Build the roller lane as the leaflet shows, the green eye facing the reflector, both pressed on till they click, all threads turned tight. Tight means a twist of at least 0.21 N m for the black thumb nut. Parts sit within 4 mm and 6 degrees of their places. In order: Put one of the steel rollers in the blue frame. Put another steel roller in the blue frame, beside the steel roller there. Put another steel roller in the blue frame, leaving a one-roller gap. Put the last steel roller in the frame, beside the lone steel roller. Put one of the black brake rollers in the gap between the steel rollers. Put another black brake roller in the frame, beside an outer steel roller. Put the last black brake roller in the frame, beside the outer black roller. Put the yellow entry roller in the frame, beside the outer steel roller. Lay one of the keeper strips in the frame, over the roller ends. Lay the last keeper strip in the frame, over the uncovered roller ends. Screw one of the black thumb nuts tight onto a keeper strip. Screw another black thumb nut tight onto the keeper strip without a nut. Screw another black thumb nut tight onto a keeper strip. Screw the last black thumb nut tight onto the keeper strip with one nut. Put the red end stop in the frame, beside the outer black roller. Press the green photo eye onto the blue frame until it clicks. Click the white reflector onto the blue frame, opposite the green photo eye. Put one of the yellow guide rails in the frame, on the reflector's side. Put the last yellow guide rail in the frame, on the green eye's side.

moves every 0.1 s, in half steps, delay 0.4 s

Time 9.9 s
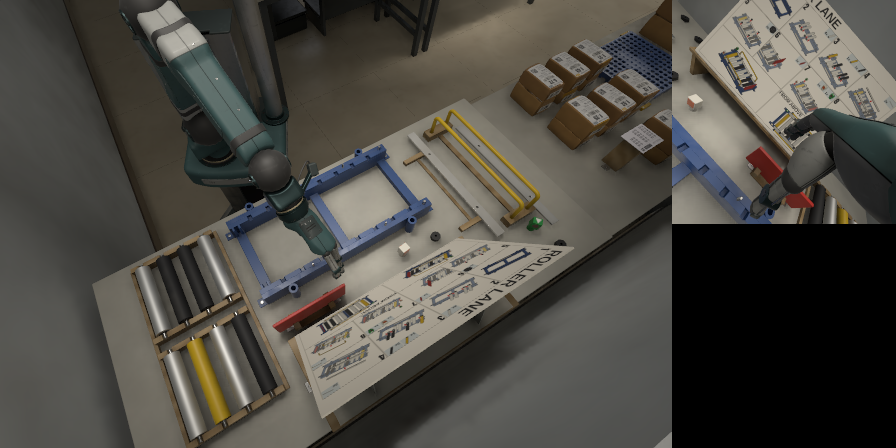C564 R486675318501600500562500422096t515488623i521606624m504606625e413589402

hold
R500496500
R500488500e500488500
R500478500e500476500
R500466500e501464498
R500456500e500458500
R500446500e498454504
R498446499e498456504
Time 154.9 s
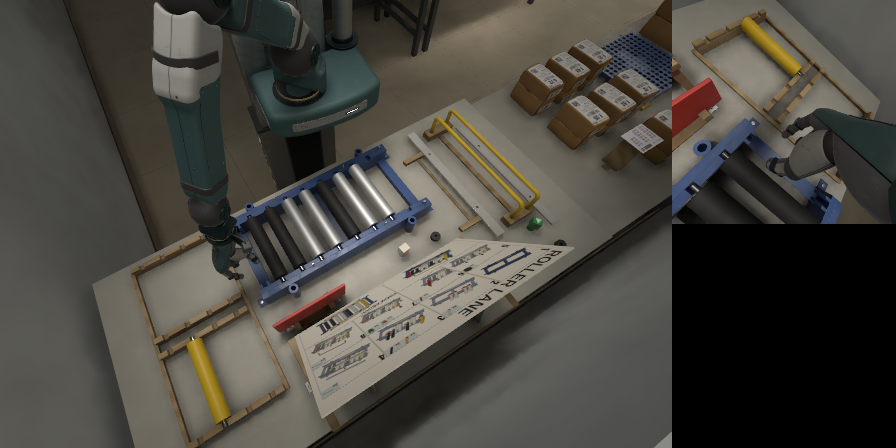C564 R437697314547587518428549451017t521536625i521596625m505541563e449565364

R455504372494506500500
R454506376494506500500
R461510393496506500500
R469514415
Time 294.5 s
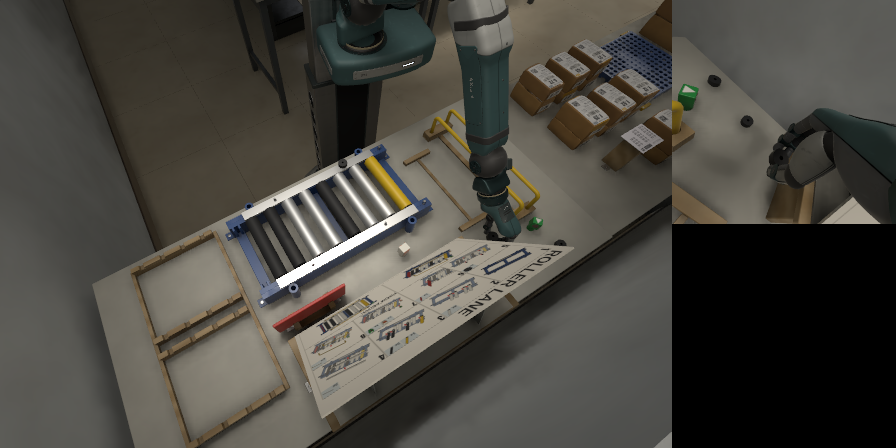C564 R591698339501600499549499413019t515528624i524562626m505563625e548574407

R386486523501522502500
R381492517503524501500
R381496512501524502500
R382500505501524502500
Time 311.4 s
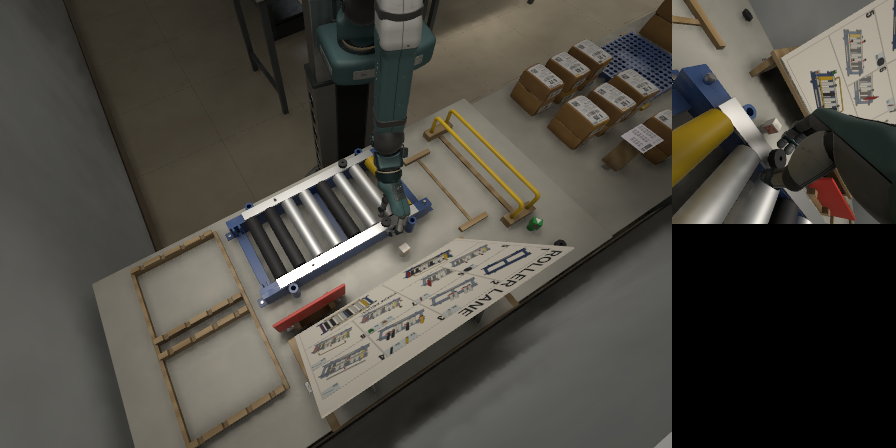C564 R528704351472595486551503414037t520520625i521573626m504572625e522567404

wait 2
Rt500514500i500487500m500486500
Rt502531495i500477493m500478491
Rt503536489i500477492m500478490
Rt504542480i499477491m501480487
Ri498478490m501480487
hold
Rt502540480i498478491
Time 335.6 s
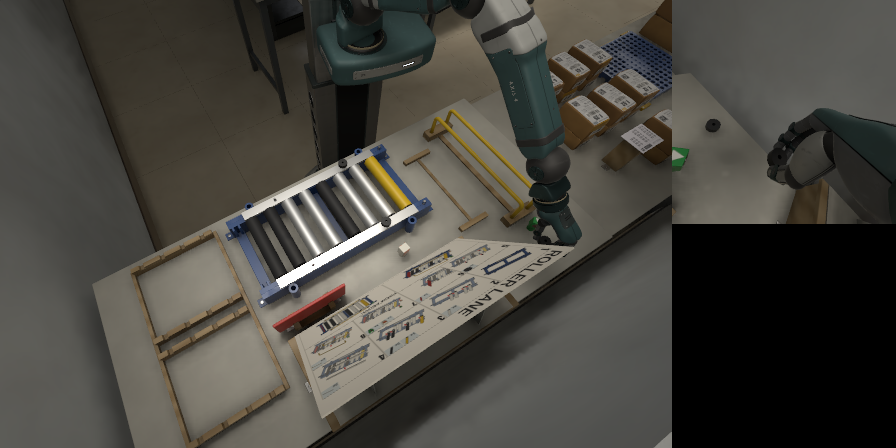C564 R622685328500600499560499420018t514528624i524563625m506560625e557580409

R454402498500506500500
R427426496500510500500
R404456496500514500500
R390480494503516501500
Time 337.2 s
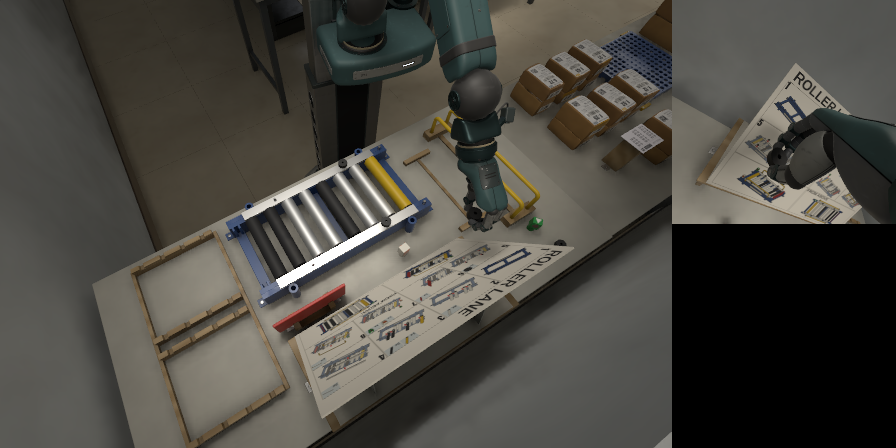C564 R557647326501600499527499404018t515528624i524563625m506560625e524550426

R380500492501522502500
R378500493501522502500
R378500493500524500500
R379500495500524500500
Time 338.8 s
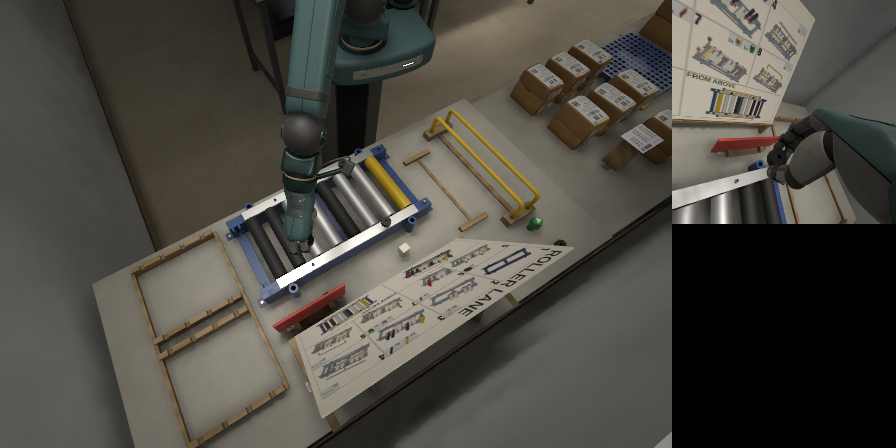C564 R478670321500600500473500404018t515528624i523563625m506559625e499561412

R500548500t501513496i499492497m500495498
R500524500
Ri498492498
Rt502514497m499495498
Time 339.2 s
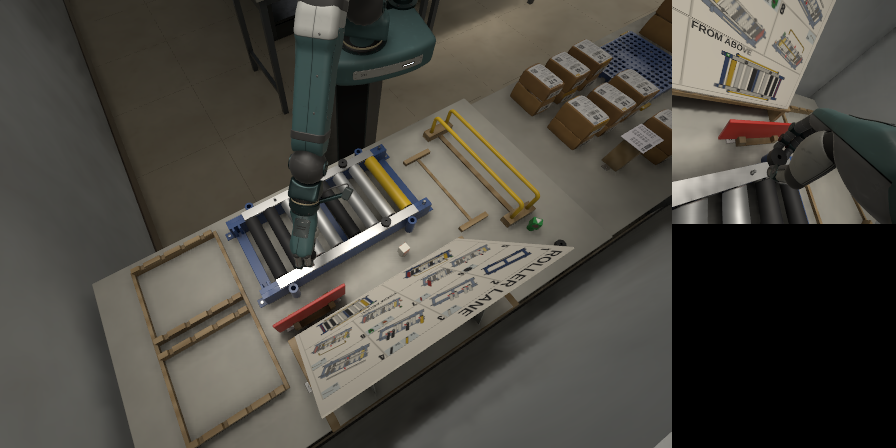C564 R477692321500600500473500404018t515528624i524563625m507560625e496571403

hold
R500500500
R498506501
R499518503
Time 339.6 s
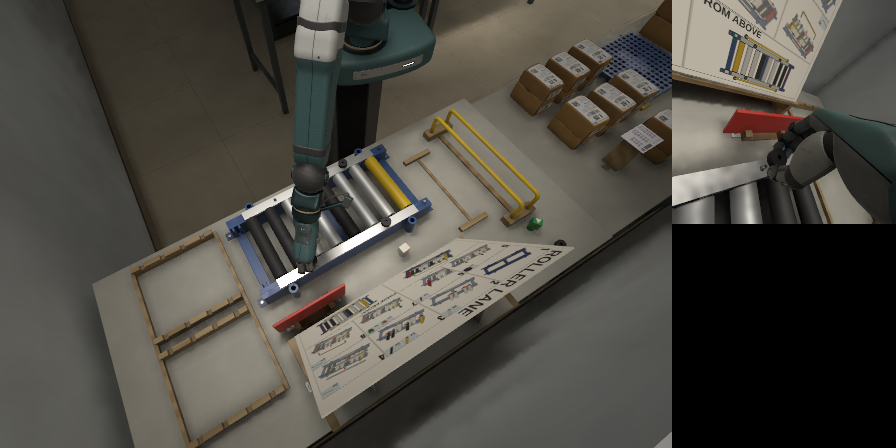C564 R477696321500600500473500404018t515528624i524563625m507560625e495573401

R500522504
R500520504502500499500
R499516503
R498512501
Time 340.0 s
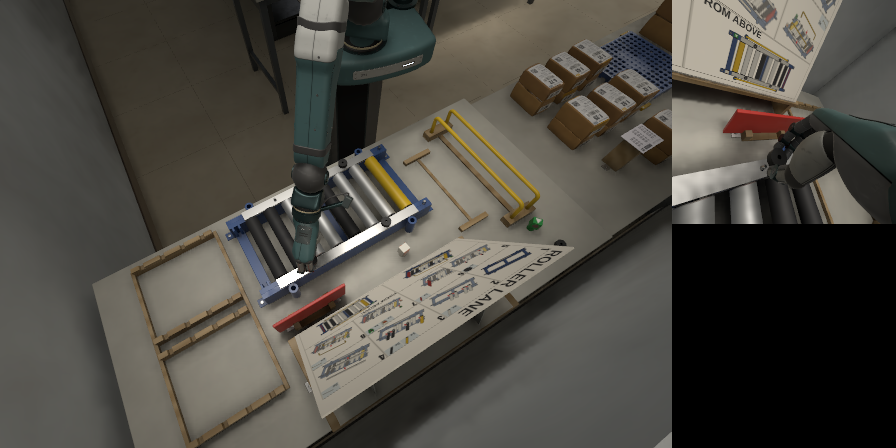C564 R477697321500600500473500404018t515528624i523563626m506560625e495574400

R500508500
R500504500
hold
hold
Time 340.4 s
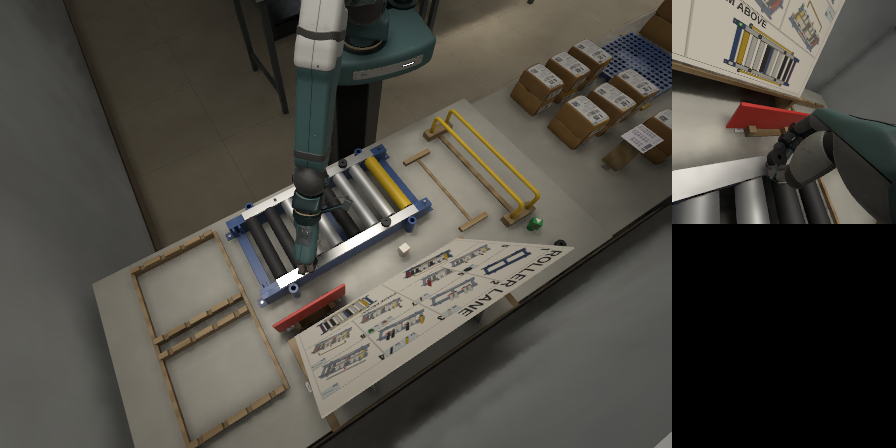C564 R477701322500600500473500404018t515528624i523563626m506560625e495577399

R500504500t501507499i500496499m500497499
R500508500t500501500i500499500m500499500
Rt500498500i500502500m500502500
R500502500498500501500t500496500i499504500m500504500
R503500496492500502500t501491500i500511500m500514500
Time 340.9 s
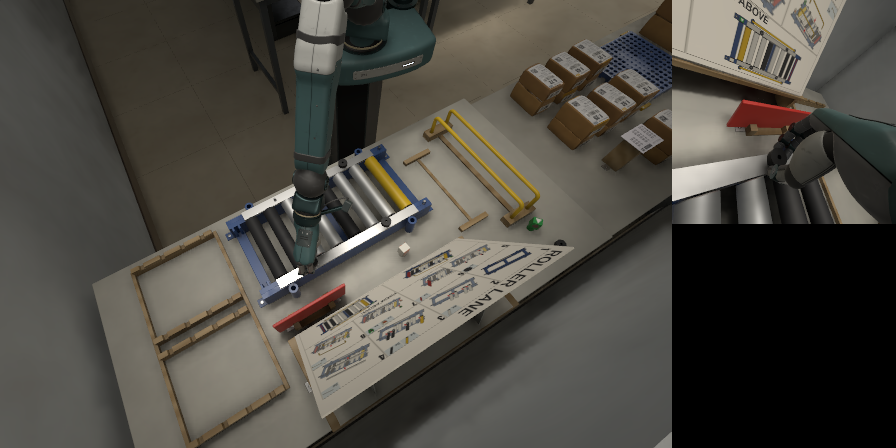C564 R477702322500600500473500404019t515528625i523563626m506560625e495577399

R502500490487500504500m500514500
R499500489t500496500m500509500
R501500488496500502500i500501500m500502500
R513500480498496501500
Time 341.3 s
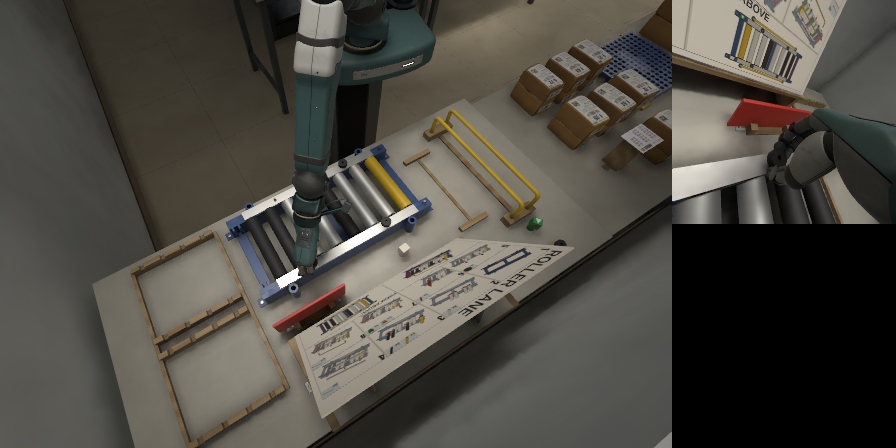C564 R477703322500600499473499404026t514524625i523567626m506563626e494578398

R522500469498494501500
R515500459t502504499
R497500454t503508499
R473500464500504500500t501510499
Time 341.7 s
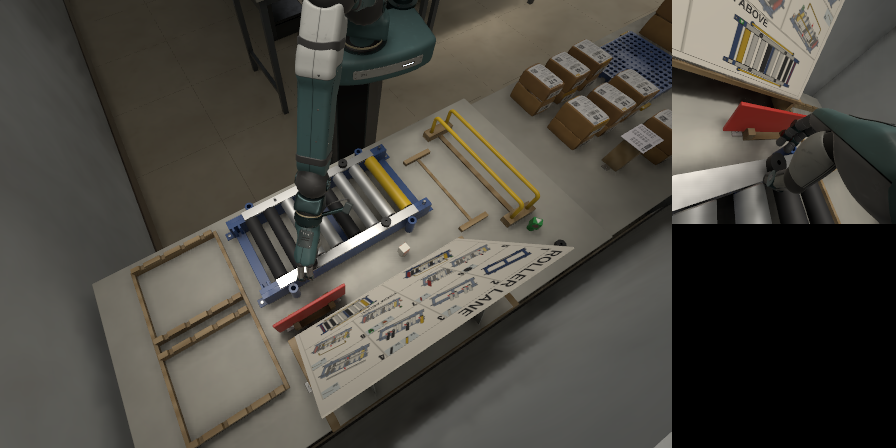C564 R477703319498600494474493404043t514517625i524575626m506575626e495579397

R459500480500506500500t498509499
R457500503500508500500t495506499
R466502526500506500500
R485502541t495498500
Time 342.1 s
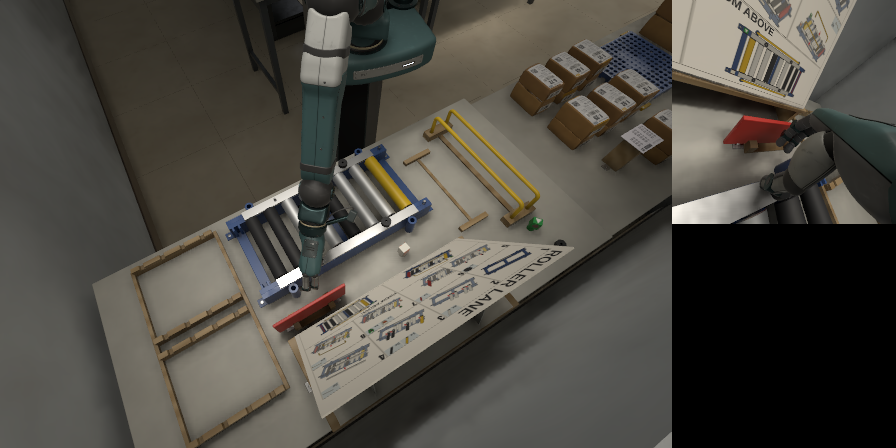C564 R479703312498600493476493403043t518516625i524574626m506574626e495583395

R507502546t496495501
R526500534500498500500t498493501
R538500519500494500500t501492501
R543500497500492500500t504493501
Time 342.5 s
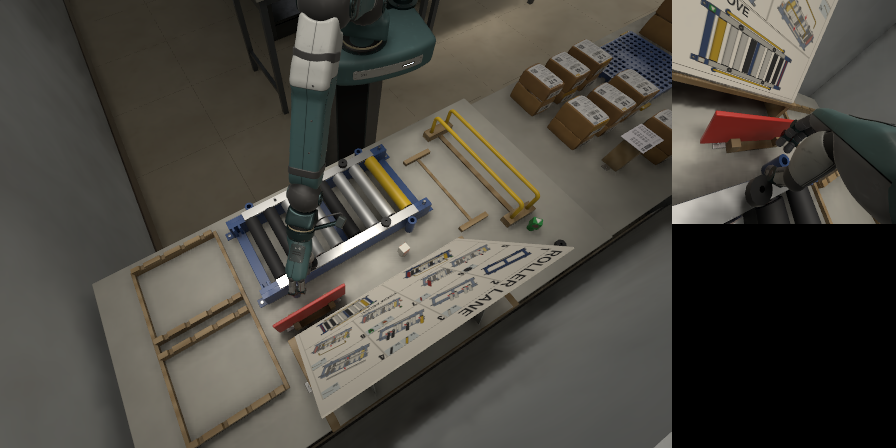C564 R471703313498600493471493404033t515526623i524574626m506574626e492582396

R537500475500492500500t508496501
R518502460t509501501
R497500453t508506500
R475500463500504500500t504509500
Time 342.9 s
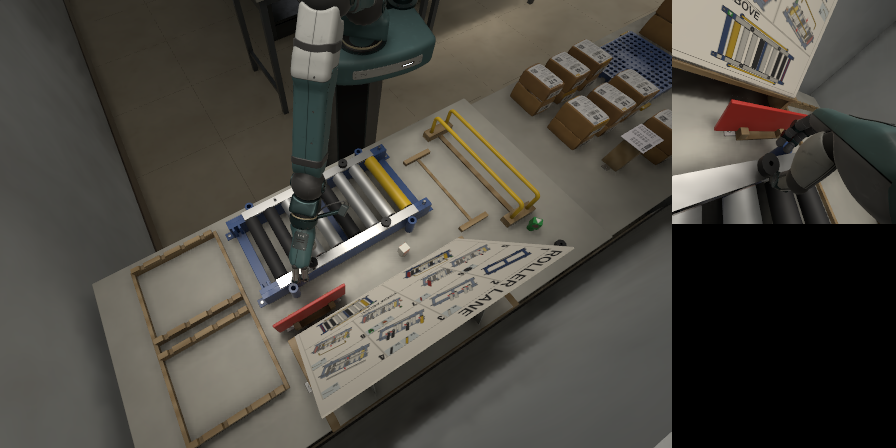C564 R476703319498600493474493404041t507518624i524574626m506574626e495579397

R461498479500506500500t500510499
R457498503500508500500t496508499
R465502524500508500500t493504500
R485502541t492499500
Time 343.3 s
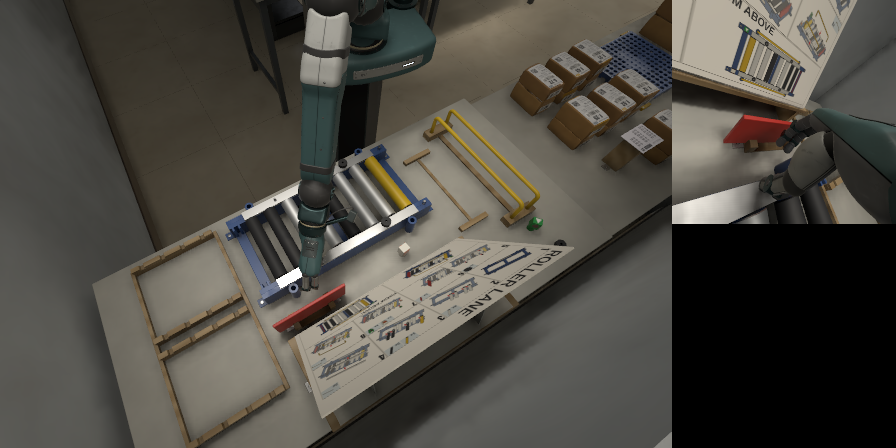C564 R479703312498600493476493403046t520513625i524574626m506574626e495583395

R505502547t493495501
R527502536500496500500t496492501
R541502520500494500500t499490501
R543502497500492500500t503491501
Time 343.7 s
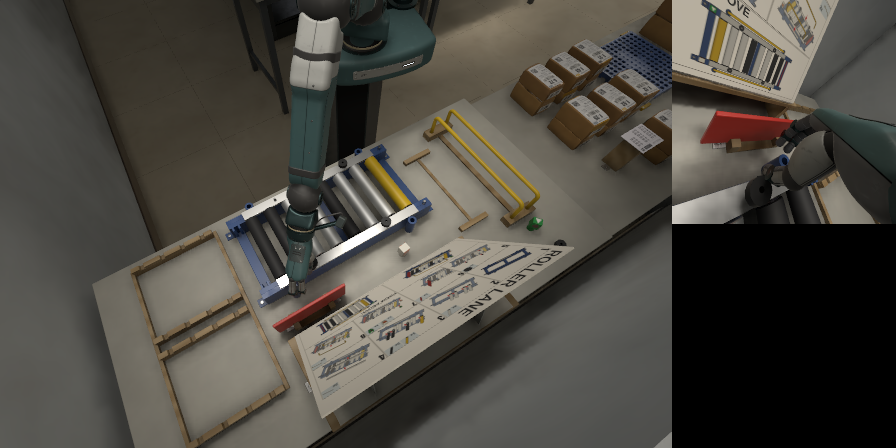C564 R471703313498600493471493405032t518527623i524574626m506574626e492582396

R537500475500492500500t508495501
R520500459t509500501
R497500454t508506500
R473500464500504500500t505509500
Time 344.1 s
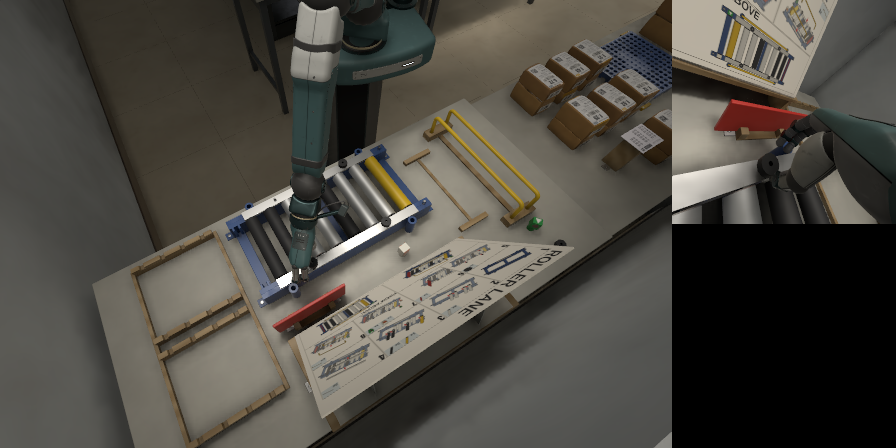C564 R476703319498600493473493404041t507518624i524574626m506574626e495579397

R459500480500506500500t501510499
R457498503500508500500t496509499
R465502524500506500500t493504500
R484502539t492499500
